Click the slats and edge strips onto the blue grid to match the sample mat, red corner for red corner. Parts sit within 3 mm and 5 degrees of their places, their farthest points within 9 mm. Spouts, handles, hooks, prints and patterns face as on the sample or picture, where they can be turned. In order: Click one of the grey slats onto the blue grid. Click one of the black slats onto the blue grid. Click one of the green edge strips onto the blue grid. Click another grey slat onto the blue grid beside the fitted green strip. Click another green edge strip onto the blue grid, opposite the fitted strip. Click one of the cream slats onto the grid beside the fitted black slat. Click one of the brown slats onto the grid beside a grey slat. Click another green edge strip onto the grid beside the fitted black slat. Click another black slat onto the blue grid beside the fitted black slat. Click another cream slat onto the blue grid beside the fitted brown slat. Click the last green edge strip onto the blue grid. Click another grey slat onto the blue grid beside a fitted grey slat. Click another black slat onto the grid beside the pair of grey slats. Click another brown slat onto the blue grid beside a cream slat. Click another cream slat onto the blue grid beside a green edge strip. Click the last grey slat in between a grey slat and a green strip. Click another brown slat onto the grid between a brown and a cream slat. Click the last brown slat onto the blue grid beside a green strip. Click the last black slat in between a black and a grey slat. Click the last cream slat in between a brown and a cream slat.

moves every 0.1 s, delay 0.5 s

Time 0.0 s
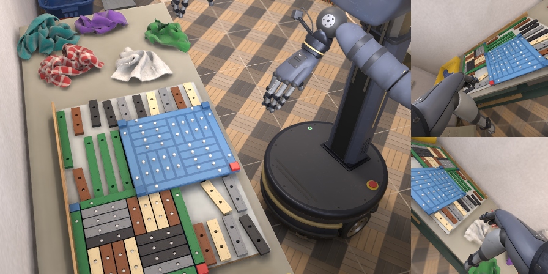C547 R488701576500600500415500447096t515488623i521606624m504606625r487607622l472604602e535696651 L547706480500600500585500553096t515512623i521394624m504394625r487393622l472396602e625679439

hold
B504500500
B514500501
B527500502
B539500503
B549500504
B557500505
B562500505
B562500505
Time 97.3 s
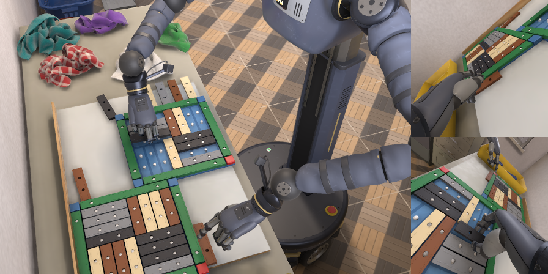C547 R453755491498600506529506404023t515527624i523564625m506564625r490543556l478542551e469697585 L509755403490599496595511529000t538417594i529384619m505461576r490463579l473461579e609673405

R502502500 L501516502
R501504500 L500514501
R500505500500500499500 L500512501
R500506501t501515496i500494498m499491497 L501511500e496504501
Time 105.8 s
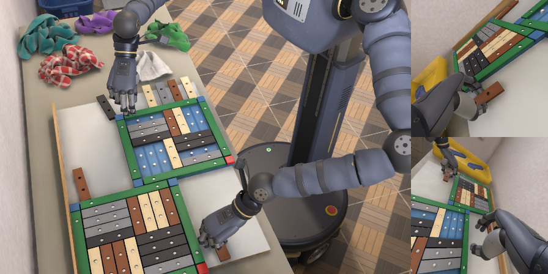C547 R444723489500600500489500401036t515521624i524572626m506573625r490540566l479539560e463689589 L502760404502600501596498530022t516470624i524433625m505434625r490460562l479461556e597676404

Lt500484495i499509497m500509496
L496494506t500485496i499508498m500508497l500499499
L491486514t500486496i499507498r499499499l500499499
L485482525500500499500t501484495
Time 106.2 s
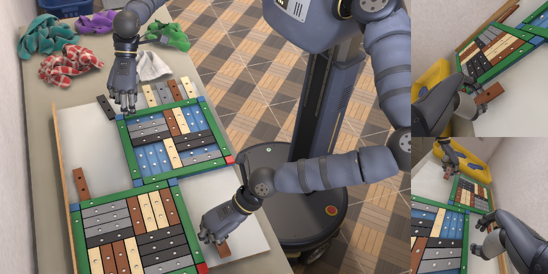C547 R444723489500600500489500401036t515521624i524572626m506573625r490540566l479539560e463689589 L502757404502600500596498530022t516471624i524433625m506434625r491460559l479461553e597675404

L481483533t502482495i499508498m500509497r499498499l500499499
L477489539t502481494e476507503
L475496542500501499500t502480493i499509497m500510496
L475499543m499510496
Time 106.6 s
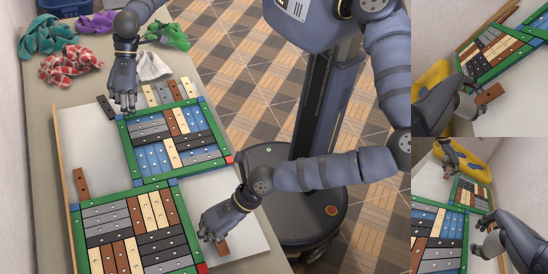C547 R444723489500600500489500401036t515521624i524572626m506573625r490540566l479539560e463689589 L500754407502600501596498530023t515472624i524434625m506434625r490459557l479459552e597675404

L475500543t502480494
L475500544t502479493i498510497m499511495
L474500544501500499500t502477492i498511497m500512495e464513515
L474500543e463511517
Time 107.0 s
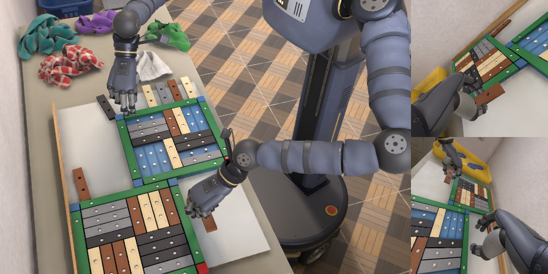C547 R444723489500600500489500401036t515521624i524572625m506573625r490540566l479539560e463689589 L490749425503600501596497529022t515471624i524434625m507434625r490457556l478458551e587678405

L474500543e464511520
L475501544500501500500e465511523
L476503543e465510525
L477507539
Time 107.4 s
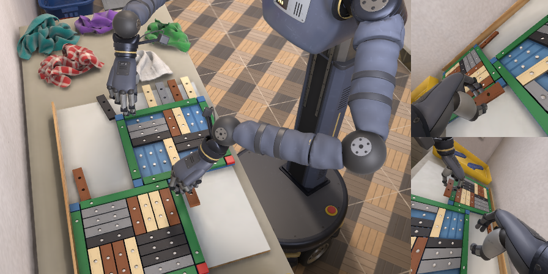C547 R444723489500600500489500401036t515521624i524572626m506573625r490540566l479539560e463689589 L479749444504600501596495529022t515471624i524434625m506434625r490457556l478458551e573685411

L479511534500500499500
L485512526t503478493m499511496
L491509518
L496505509
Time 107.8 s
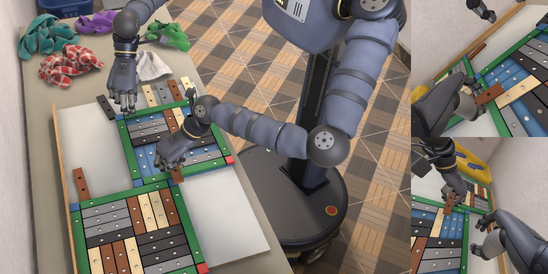C547 R444723489500600500489500401036t515521624i524572626m506573625r490540566l479539560e463689589 L470750461505600501596495528022t515471624i524434625m507434625r490457556l478458551e557689421

L499502503t502479493i499510498
R501500500
Lt501480493m499510496
Lt501481494i499509497
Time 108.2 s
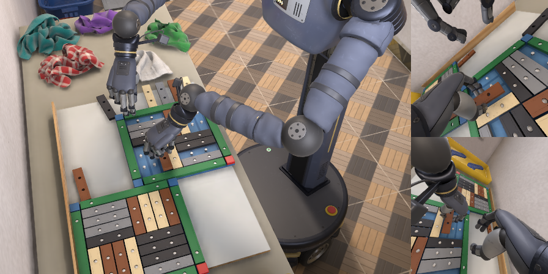C547 R444723489500600500489500401036t515521624i524572625m506573625r490540566l479539560e463689589 L463755473506600501596494528022t516471624i524434625m506434625r490457556l478458551e549693431

L500501499501501500500t501482495i499508498m499509497
L501504499502501500500t501483495m500509497
L501505499502500500500
L500505500t501485496i499507498m500508497
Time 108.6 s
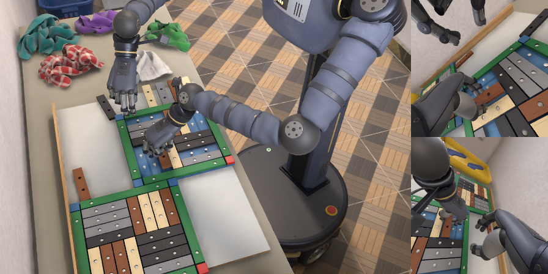C547 R444723489500600500489500401036t515521624i524572626m506573625r490540566l479539560e463689589 L463755474506600501596494528022t516471624i524434626m506434625r490457556l478458551e548694432

L500504500t500494499i499503499m500503499
L500503501t500501500i500499500m499500500
L500502501t500502500i500498500m499498500
L501502500500500499500t500503500i500497500m500497500
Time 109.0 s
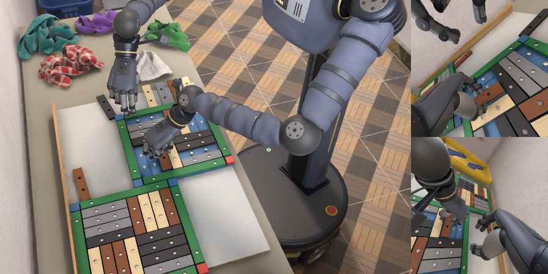C547 R444723489500600500489500401036t515521624i524572626m506573625r490540566l479539560e463689589 L463757473506600503596493527023t515471624i524434626m506434625r490457556l478458551e549694432

L502498500500500498500t501504500i500496500m500496500
L502493501500500497500t500507500i500496500m500495500r500500503l500501503
L507492503500500497500t500505500m500497500r500501504
L514495505500500497500t500502500i500499500r500502507l501502506
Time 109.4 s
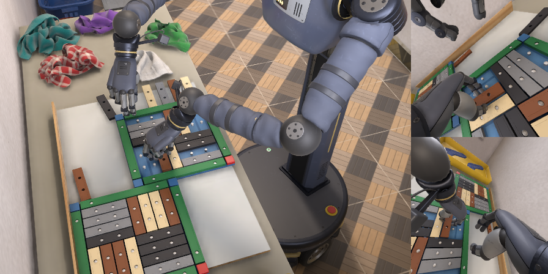C547 R444723489500600500489500401036t515521624i524572626m506573625r490540566l479539560e463689589 L463758473506600504596493527026t515473624i524432626m506433625r490457556l478458551e549694432

L514502503m501500500
L508507502500500499500r500499503l500500503
L503510501r500500502l500500502e500501501
L502514501r500500502l500500502
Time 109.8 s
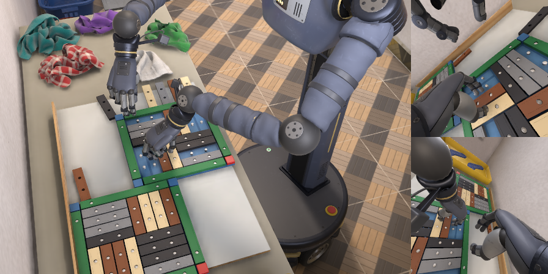C547 R444723489500600500489500401036t515521624i524572626m506573625r490540566l479539560e463689589 L465756474510599504596489528036t515479624i524427626m506427625r490458559l478459553e548694432

L502519501l501501502
L503522500
L505522501r500501501
L506520501i501494502m500494502
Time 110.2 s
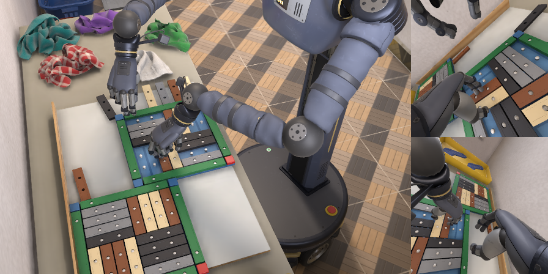C547 R444723489500600500489500401036t515521624i524572625m506573625r490540566l479539560e463689589 L468757475510599504595489528035t515479624i524428625m506428625r490458563l478460557e550694431

L507509501i501492503m500493503
L507495500i501491503m500492503
L507481492500500499500m500494502
L508469483499500504500m500498501e512486478
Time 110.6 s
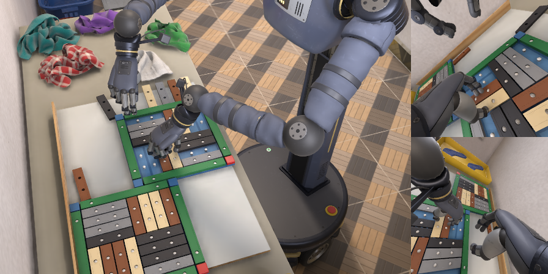C547 R445723489499600500489500401036t515521624i524572626m506573625r490540566l479539560e463689589 L466758475507600503596492528031t515479624i523433623m506432623r490459565l479461559e550695431

L510466480498500507500i500502499m500502499
L509471482498500507500i500503499m500503499
L505482489498500504500i500503499m500503499
L501493496
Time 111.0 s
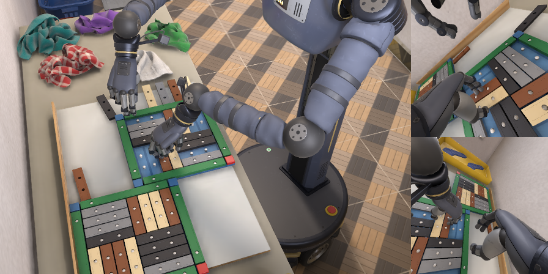C547 R444724489500600500489500401036t515521624i524572626m506573625r490540566l479539560e463689589 L469754474509600503596490528039t515478624i524425626m506425626r490460566l479461559e552694429

Li500501500
hold
hold
B500500495
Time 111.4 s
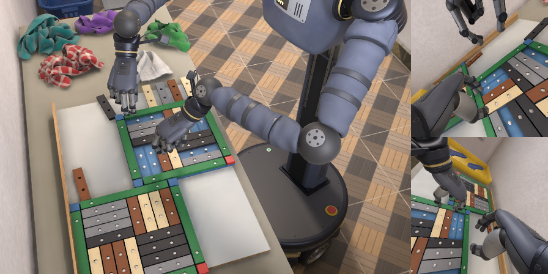C547 R444723489500600500489500401036t515521624i524572626m506573625r490540566l479539560e463689589 L472742466500600500596500528037t515479624i524427625m506427625r490460566l479461559e558689421

B500500483
B500500468
R499500502 B500500455
L499500502 B500500444
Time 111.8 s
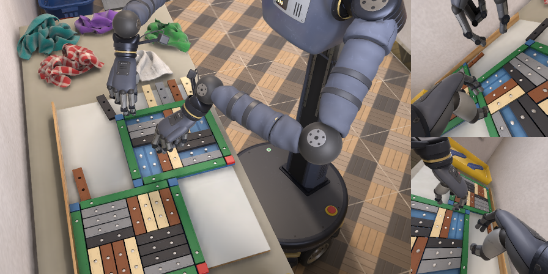C547 R444723489500600500489500401036t515521624i524572626m506573625r490540566l479539560e463689589 L472742466500600500596500528036t515479624i524428625m506428625r490460566l479461559e557689421

B500500435
R500500501 L500500501 B500500429
B500500427
L500500501500501500500 B500500427
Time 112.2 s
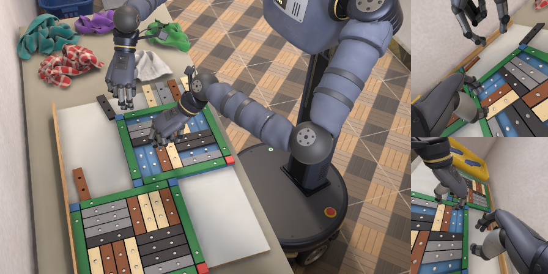C547 R439723503500600500479500402036t515521624i524572626m506573625r490540566l479539560e468689598 L465742478500600500598500518036t515479624i524428625m506428625r490460566l479461559e548689423

B500500429
B500500434
L501500499 B500500442
B500500452
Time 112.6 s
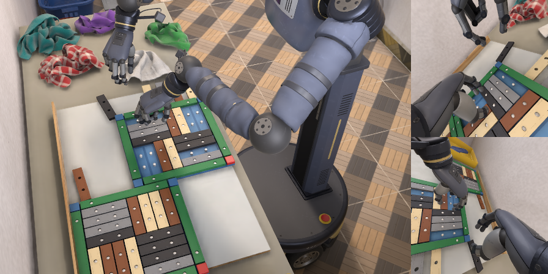C547 R435723533500600500459500409036t515521624i524572626m506573625r490540566l479539560e483689620 L455742503500600500600500496036t515479624i524428625m506428625r490460566l479461559e525689431

B500500464
L500500498 B500500478
R500500498
L500500498501499500500
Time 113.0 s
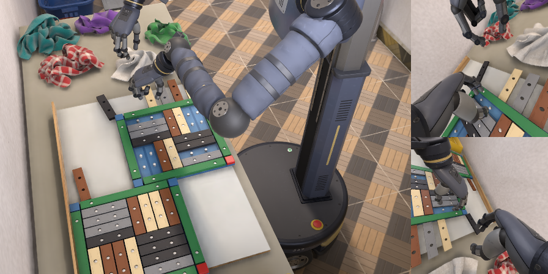C547 R437723557500600500444500417036t515521624i524572626m506573625r490540566l479539560e501689637 L451742525500600500598500479036t515479624i524428625m506428625r490460566l479461559e505689444

R500499498
hold
R500500500
hold
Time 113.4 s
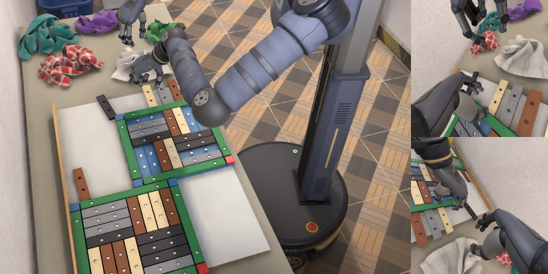C547 R439723568500600500438500422036t515521624i524572626m506573625r490540566l479539560e509689642 L450742534500600500596500471036t515479624i524428625m506428625r490460566l479461559e498689449

hold
L500500500500499500500
L500503502500495500500
L499507504500490500500
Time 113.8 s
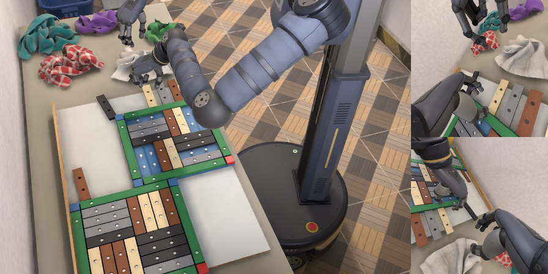C547 R439723567500600500438500422036t515521624i524572626m506573625r490540566l479539560e508689641 L450742533500600501596500472036t515479624i524428625m506428625r490460566l479461559e499689449

L498511506500486500500
L498514508500483499500
L498516510499481499500
L498516511499481500500
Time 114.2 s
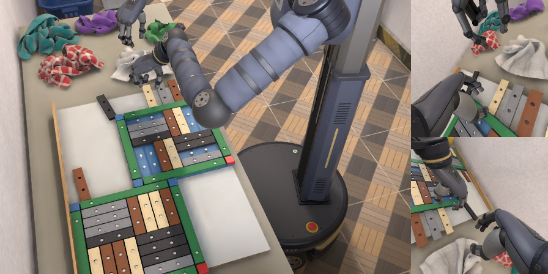C547 R439723567500600500438500422036t515521624i524572626m506573625r490540566l479539560e508689641 L450743533500600501597500475036t515479624i524428625m506428625r490460566l479461559e499690450

L498515510499482500500
L498514508500482500500e500508526
L498511505500485500500
L499509503500489500500
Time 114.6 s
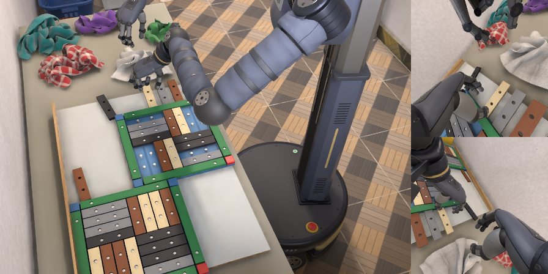C547 R439723567500600500438500422036t515521624i524572626m506573625r490540566l479539560e508689641 L449748537501600501600499499036t515479624i524428625m506428625r490460566l479461559e499696459

L500505502500494500500
L500501501
hold
hold
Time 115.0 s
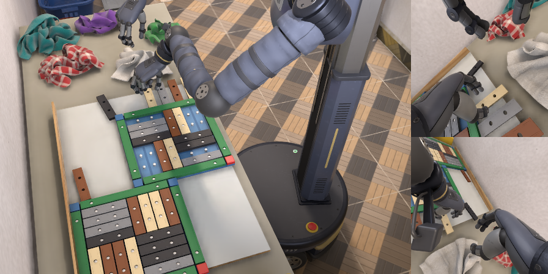C547 R439723567500600500438500422036t515521624i524572626m506573625r490540566l479539560e508689641 L448754540501600501597499525036t515479624i524428625m506428625r490460566l479461559e500700470

L499506498
L498513498500500499500
L498514498
L499511500
L501508500
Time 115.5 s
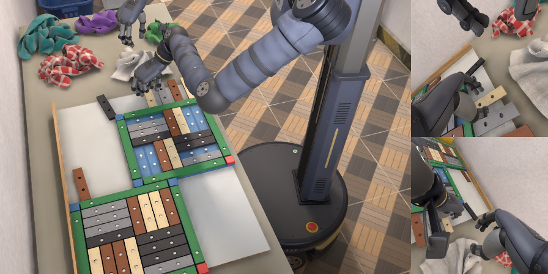C547 R439723567500600500438500422036t515521624i524572626m506573625r490540566l479539560e508689641 L448755541501600501595499530036t515479624i524428625m506428625r490460566l479461559e500700472

L501505500t500497500i500504500m500504500
Lt500496500m500505500
L501503500i500504500
Lt500496500i500505500m500505500
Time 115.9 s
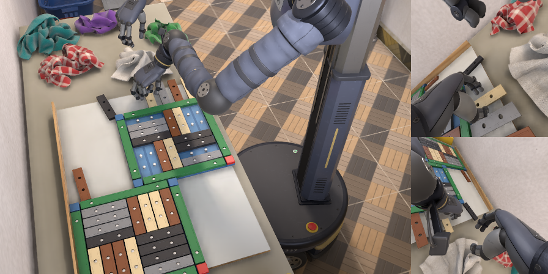C547 R439723567500600500438500422036t515521624i524572626m506573625r490540566l479539560e508689641 L447760540502600501595498530036t515479624i524428625m506428625r490460566l479461559e502702473

Lt500496500i500505500m500504500
Li500506500
Lt500495499i499504499m500503499
L502501501t501483495i499510497m500509496r500500498l500499498
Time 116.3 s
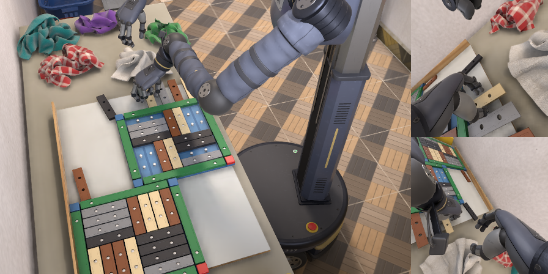C547 R439723567500600500438500422036t515521624i524572626m506573625r490540566l479539560e508689641 L447761540502600501595498530031t515476624i524429625m506431625r490460566l479461559e502702473

L502498501t502472490i498516495m499514494r500500497l501500497
L501490500t502471489m499515494
L500482498t503470488i498515495m499517493r500500497l501499497
L500480490r500500497l501500497
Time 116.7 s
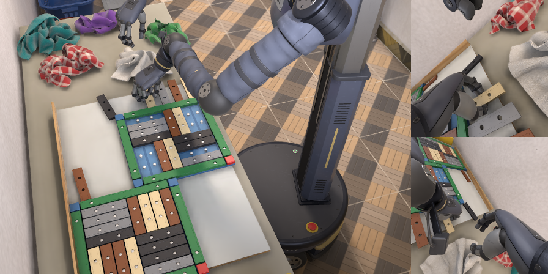C547 R439723567500600500438500422036t515521624i524572626m506573625r490540566l479539560e508689641 L447761540501600501595499530027t516474624i524431626m506434626r490460566l479461559e502702473

L500482481499500501500t502472490i498514496m500516494e497492480
L500483469t502474490i499513496m500514494r500500497l500500498e499491469
R501501499500501500500 L501483459500500501500t501477492i499511497m500513495l500500498e504491461
R504506495500504500500 L502489452500500501500t501480494i499509498m499510496r500499497e510493456
